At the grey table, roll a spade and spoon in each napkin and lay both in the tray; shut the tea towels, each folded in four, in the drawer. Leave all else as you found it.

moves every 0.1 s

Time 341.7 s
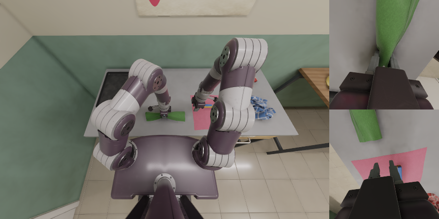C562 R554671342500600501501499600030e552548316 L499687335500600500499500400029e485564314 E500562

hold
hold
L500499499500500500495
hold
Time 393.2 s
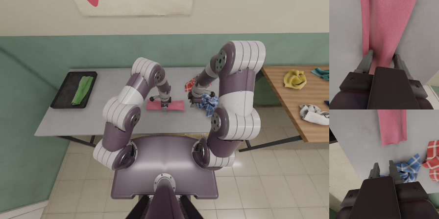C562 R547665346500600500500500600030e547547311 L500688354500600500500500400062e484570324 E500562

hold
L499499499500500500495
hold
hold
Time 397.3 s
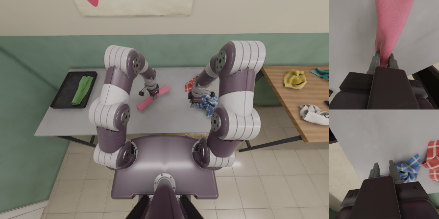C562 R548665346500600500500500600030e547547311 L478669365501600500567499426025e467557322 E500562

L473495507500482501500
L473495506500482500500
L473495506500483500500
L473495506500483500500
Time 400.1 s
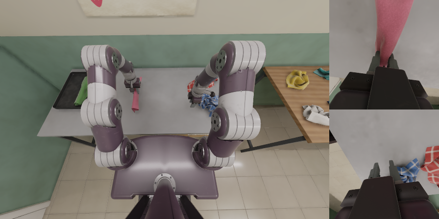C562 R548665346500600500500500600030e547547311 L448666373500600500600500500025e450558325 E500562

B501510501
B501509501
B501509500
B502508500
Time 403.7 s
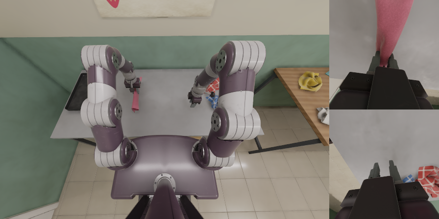C562 R548665346500600500500500600030e547547311 L448666373500600500600500500025e449558325 E500562

B502510500
B501510501
B501510501
B502509500
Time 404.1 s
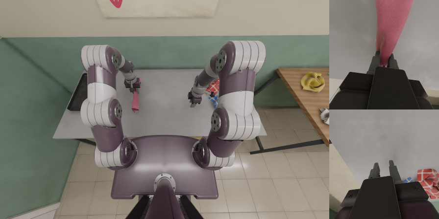C562 R548665346500600500500500600030e548547311 L448666373500600500600500500025e450558325 E500562

B502508500
B501508500
B501507500
R500499498 B501506500
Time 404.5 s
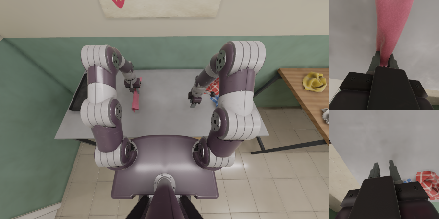C562 R548665346500600500500500600030e548547310 L448666373500600500600500500025e450558325 E500562

B501504500
hold
B500501500
hold
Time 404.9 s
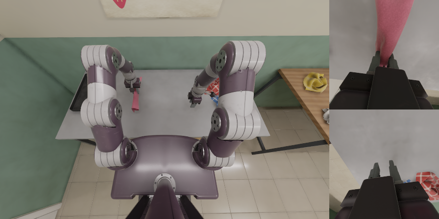C562 R548665346500600500500500600030e548547310 L448666373500600500600500500025e450558325 E500562

B500502500
B501504500
B501506500
B501507500
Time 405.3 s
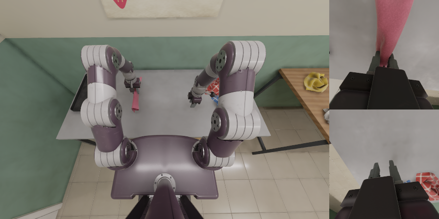C562 R547665346500600500500500600030e547547311 L448666373500600500600500500025e450558325 E500562

B501508500
B502509500
B502510501
B502510501
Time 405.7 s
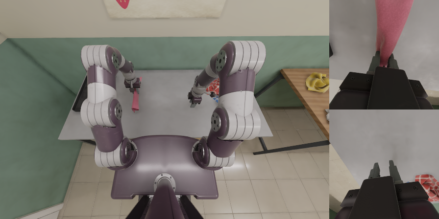C562 R548665346500600500500500600030e547547311 L448666373500600500600500500025e450558325 E500562

B501510500
B501510500
B502509500
B502508500
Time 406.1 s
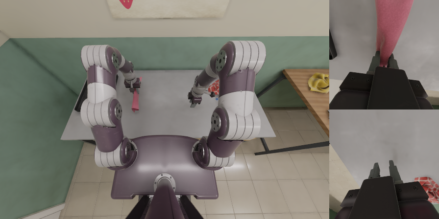C562 R548665346500600500500500600030e548547311 L448666373500600500600500500025e450558325 E500562

B501508500
B501507500
B501505500
B501503500
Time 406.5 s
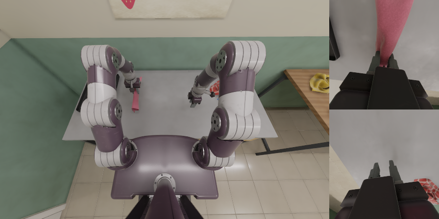C562 R548665346500600500500500600030e548547311 L448666373500600500600500500025e450558325 E500562

B500502500
hold
B500501500
B501503500
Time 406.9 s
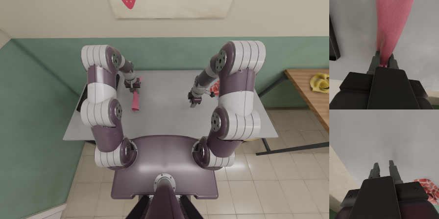C562 R548665346500600500500500600030e547547311 L448666373500600500600500500025e450558325 E500562

B501505500
B501506500
B501507500
B501508500
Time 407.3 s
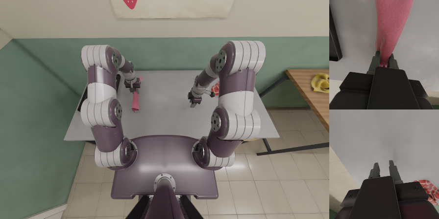C562 R548665346500600500500500600030e548547311 L448666373500600500600500500025e450558325 E500562

B501508501
B502509501
B502510500
B502510500
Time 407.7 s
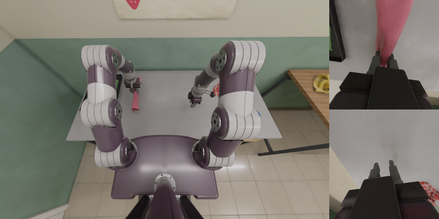C562 R547665346500600500500500600030e547547311 L448666373500600500600500500025e450558325 E500562

B501510500
B501509500
B501509500
B502508500
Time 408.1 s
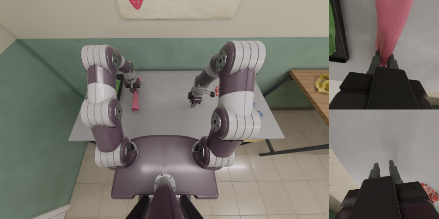C562 R548665346500600500500500600030e548547311 L448666373500600500600500500025e450558325 E500562

B501506500
B501505500
B501504500
hold
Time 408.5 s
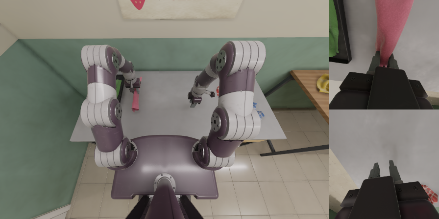C562 R548665346500600500500500600030e548547311 L448666373500600500600500500025e450558325 E500562

hold
B500501500
B500503500
B501505500
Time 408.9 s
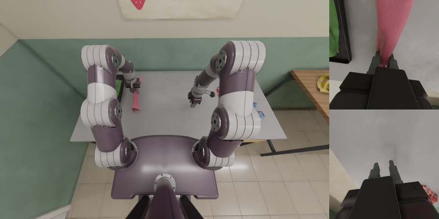C562 R547665346500600500500500600030e547547311 L447666373500600500600500500025e449558325 E500562

B501506500
B501507500
B501508501
B502509501
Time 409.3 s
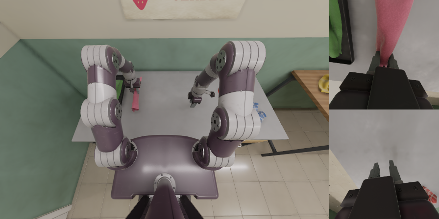C562 R548665346500600500500500600030e547547311 L448666373500600500600500500025e450558325 E500562

B502510500
B501510500
B501510500
B502509500
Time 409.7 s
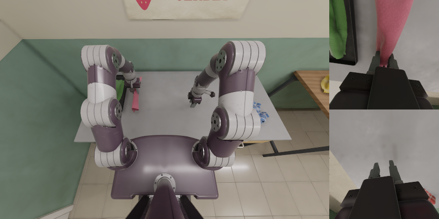C562 R548665346500600500500500600030e548547310 L448666373500600500600500500025e450558325 E500562

B502509500
B501508500
B501508500
B501507500
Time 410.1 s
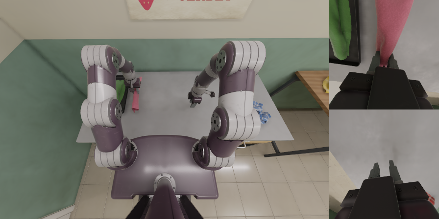C562 R548665346500600500500500600030e548547310 L448666373500600500600500500025e450558325 E500562

B501505500
B501503500
hold
B500501500
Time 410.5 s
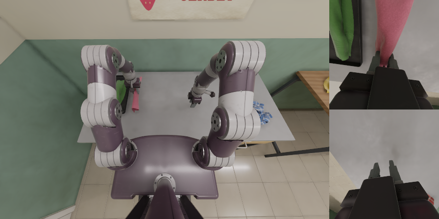C562 R548665346500600500500500600030e548547311 L448666373500600500600500500025e450558325 E500562

B500502500
B500503500
B501504500
B501506500
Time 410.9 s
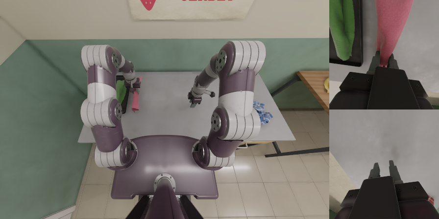C562 R548665346500600500500500600030e547547311 L448666373500600500600500500025e450558325 E500562

B501507500
B501508501
B502509501
B502510500
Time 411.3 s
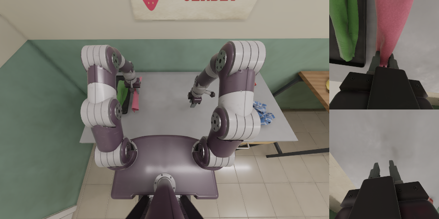C562 R548665346500600500500500600030e547547311 L448666373500600500600500500025e450558325 E500562

B502510500
B501510500
B501510500
B501509500
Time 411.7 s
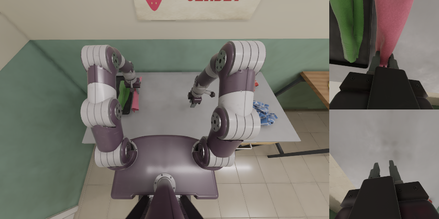C562 R548665346500600500500500600030e548547310 L448666373500600500600500500025e450558325 E500562

B502508500
B502507500
B501506500
B500505500
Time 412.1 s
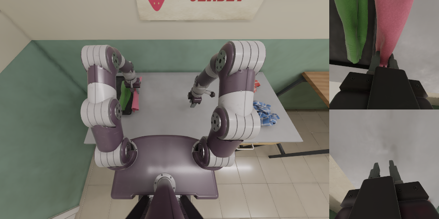C562 R548665346500600500500500600030e548547310 L448666373500600500600500500025e450558324 E500562

B500504500
hold
hold
B501501500
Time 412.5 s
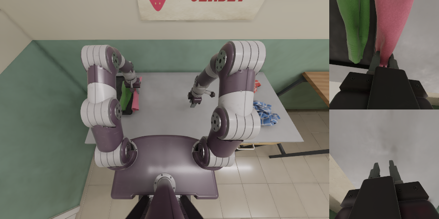C562 R548665346500600500500500600030e548547311 L448666373500600500600500500025e450558325 E500562

B501503500
B501505500
B501506500
B501508501
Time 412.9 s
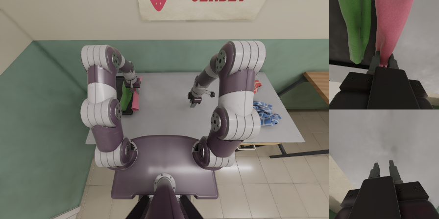C562 R548665346500600500500500600030e547547311 L448666373500600500600500500025e450558325 E500562

B501509501
B502509500
B502509500
B502510500
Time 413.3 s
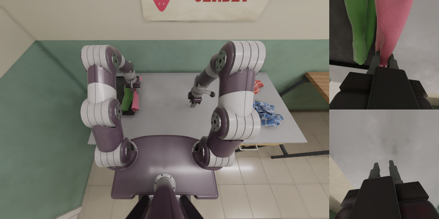C562 R548665346500600500500500600030e548547311 L448666373500600500600500500025e450558325 E500562

B501510500
B501510500
B501509500
B502508500
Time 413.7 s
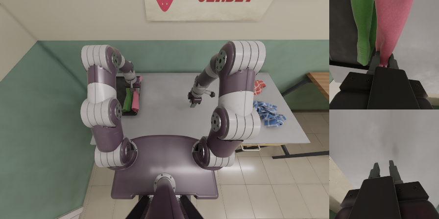C562 R548665346500600500500500600030e548547311 L448666373500600500600500500025e450558325 E500562

B502507500
B501506500
B500505500
hold
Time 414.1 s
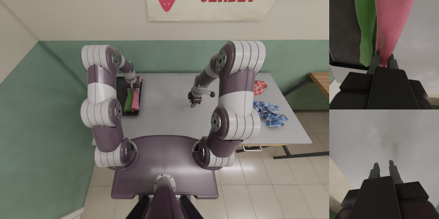C562 R548665346500600500500500600030e548547310 L448666373500600500600500500025e450558324 E500562

hold
B501501500
B501502500
B501503500
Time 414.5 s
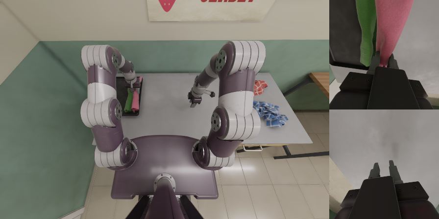C562 R547665346500600500500500600030e547547311 L447666373500600500600500500025e449558325 E500562

B500505500
B501506500
B501508500
B502509501
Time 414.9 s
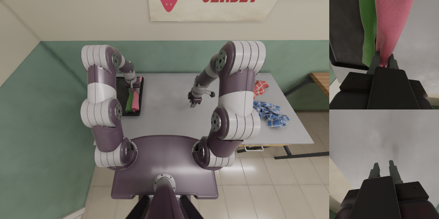C562 R548665346500600500500500600030e547547311 L448666373500600500600500500025e450558325 E500562

B502510501
B502511500
B502512500
B502513500
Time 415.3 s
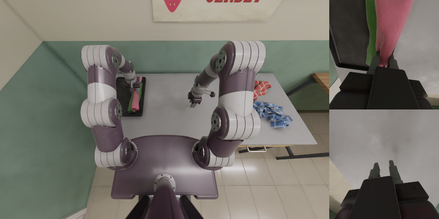C562 R548665346500600500500500600030e548547311 L448666373500600500600500500025e450558325 E500562

B502514500
B502515500
B503516501
B503516501
